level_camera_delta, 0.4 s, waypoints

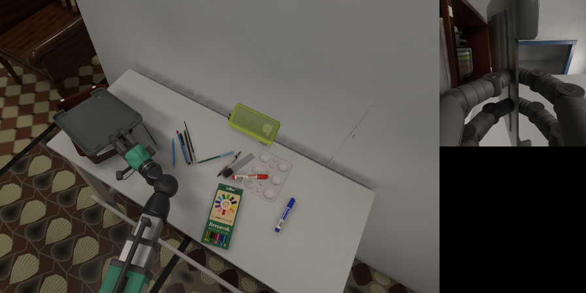R -300 824 535, -72 -1 70, 0 -100 -1, 0, tips 18 -5 145, 18 7 146, -18 7 146, -18 -5 145. Camera 1025, 4 85 52, 100 -5 0

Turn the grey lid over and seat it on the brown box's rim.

R500495500500500500501t501524484i500462472m500462471r500536474
